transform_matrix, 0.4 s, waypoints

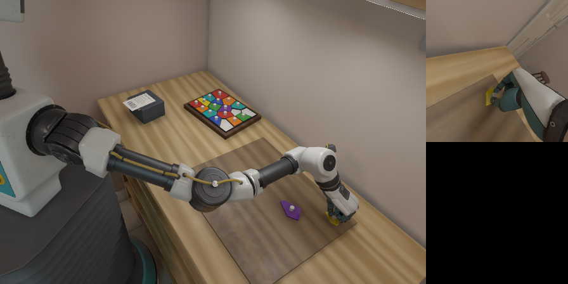R 302 -847 31, 0 0 -100, -14 -99 0, 1, tips 15 35 125, 16 60 125, 6 44 70, -10 40 62, -21 40 56. Base. Camera -301 -638 772, 70 24 -68, 36 -93 4
matrix: 0.990 -0.142 -0.001 0.302 -0.142 -0.990 -0.003 -0.847 -0.001 0.003 -1.000 0.031; gripper: 0.001; thumb: 0.015 0.035 0.125; index: 0.016 0.060 0.125; middle: 0.006 0.044 0.070; ring: -0.010 0.040 0.062; little: -0.021 0.040 0.056
base: 0.000 0.000 0.000

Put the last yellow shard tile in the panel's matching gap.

matrix: 0.994 -0.111 -0.002 0.314 -0.111 -0.994 -0.001 -0.840 -0.002 0.002 -1.000 0.064; gripper: 0.000; thumb: 0.016 0.040 0.123; index: 0.017 0.055 0.124; middle: 0.006 0.043 0.069; ring: -0.010 0.041 0.061; little: -0.021 0.040 0.055
